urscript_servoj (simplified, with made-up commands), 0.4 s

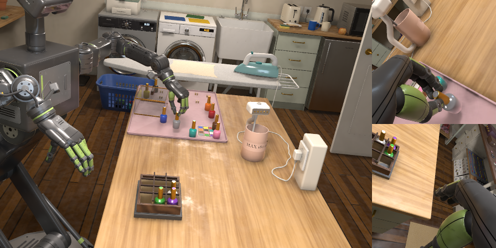R joints 137 86 -116 131 84 -74 38, 386 -312 1058, 1 0 -100, 99 15 1, 96, tips 15 -12 123, 21 106 124, 4 106 125, -13 107 122, -28 104 102. L joints 86 102 -91 120 78 -45 16, 392 432 946, 8 -1 -100, -99 12 -8, 6, tips 15 -36 124, 23 -59 125, 6 -55 124, -10 -41 57, -21 -41 53. Torso joints 396. Base. Camera 969 -1081 1626, -30 86 -41, 92 38 11
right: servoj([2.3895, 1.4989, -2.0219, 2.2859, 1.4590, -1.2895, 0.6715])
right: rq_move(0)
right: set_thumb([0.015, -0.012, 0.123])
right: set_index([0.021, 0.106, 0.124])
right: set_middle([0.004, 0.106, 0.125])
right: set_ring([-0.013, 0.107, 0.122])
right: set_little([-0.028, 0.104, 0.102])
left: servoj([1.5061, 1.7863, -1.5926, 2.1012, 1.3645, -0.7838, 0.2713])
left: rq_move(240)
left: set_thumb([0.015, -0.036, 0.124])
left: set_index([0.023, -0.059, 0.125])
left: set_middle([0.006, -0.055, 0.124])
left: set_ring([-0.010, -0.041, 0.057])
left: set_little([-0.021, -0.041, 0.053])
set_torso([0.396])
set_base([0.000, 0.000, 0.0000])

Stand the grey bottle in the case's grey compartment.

left: servoj([1.5272, 1.7793, -1.5337, 2.1149, 1.3982, -0.8559, 0.2758])
left: rq_move(255)
left: set_thumb([0.017, -0.045, 0.121])
left: set_index([0.022, -0.050, 0.122])
left: set_middle([0.006, -0.054, 0.123])
left: set_ring([-0.010, -0.043, 0.056])
left: set_little([-0.021, -0.041, 0.052])
set_base([0.000, 0.000, 0.0001])
